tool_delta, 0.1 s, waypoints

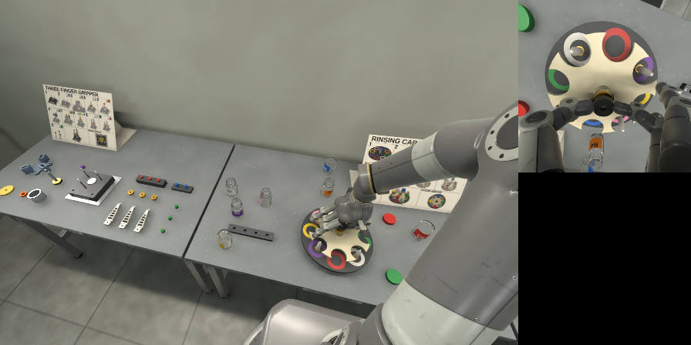R 295 739 396, -4 100 2, -100 -4 1, 28, tips 0 -28 157, 30 95 176, 0 23 160, -30 100 175. Base. Camera 855, 0 75 67, 100 0 0

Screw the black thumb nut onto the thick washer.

R500500500500500500486t500505499i500500500m500493497r500500500 B500500500
